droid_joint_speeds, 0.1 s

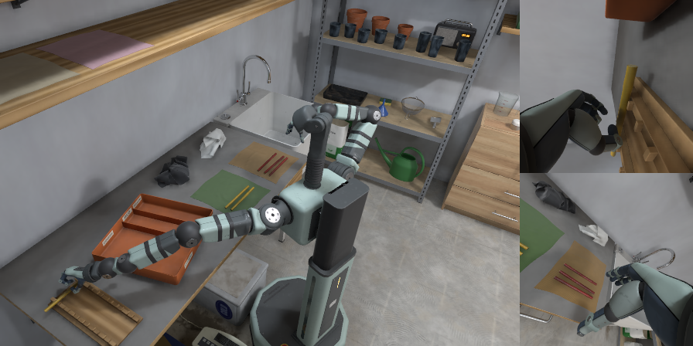R joints 170 52 68 129 84 -28 -16, 361 -221 1105, 1 1 -100, 100 0 1, 81, tips 13 -10 103, 18 89 104, 3 90 105, -11 90 102. L joints 121 68 -30 35 -20 -2 -46, 389 881 892, 7 66 -75, -90 -28 -33, 13, tips 14 -22 90, 14 -57 92, 5 -36 62, -8 -34 56. Torso joints 626. Base. Camera -611 886 2039, 58 -53 -62, -66 -75 3

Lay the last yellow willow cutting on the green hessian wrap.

[0.00, 0.00, 0.00, 0.00, 0.00, 0.00, -0.01, 0.00, 0.000, 0.000, 0.000, 0.000, 0.000, 0.000, 0.000, 0.000, 0.000, 0.000, 0.000, 0.000, -0.68, 0.09, 0.55, -0.32, -0.03, -0.03, 0.09, 0.85, 0.000, 0.000, 0.000, 0.000, 0.000, 0.000, 0.000, 0.000, 0.000, 0.000, 0.000, 0.000, 0.000, 0.000, 0.000, 0.00]
